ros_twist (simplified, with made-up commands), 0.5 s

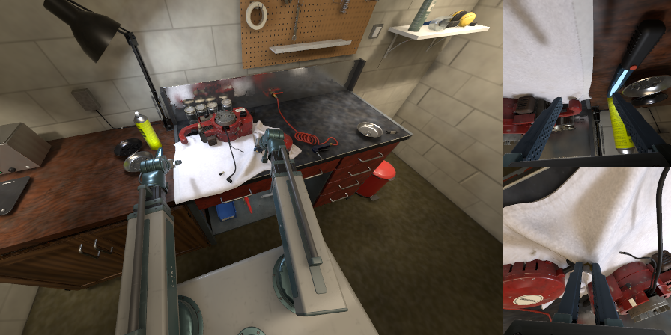R 646 -266 85, 57 6 -82, 36 88 31, 14. L 663 170 112, 71 0 -71, 1 100 0, 80. Camera 35 -25 737, 60 -20 -77, -32 -95 0

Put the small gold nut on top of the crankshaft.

right_twist: {linear: {x: -0.017, y: 0.001, z: 0.000}, angular: {x: 0.00, y: 0.00, z: 0.00}}
right_gripper: {position: 0.008}
left_twist: {linear: {x: 0.000, y: 0.000, z: 0.000}, angular: {x: 0.00, y: 0.00, z: 0.00}}
left_gripper: {position: 0.080}
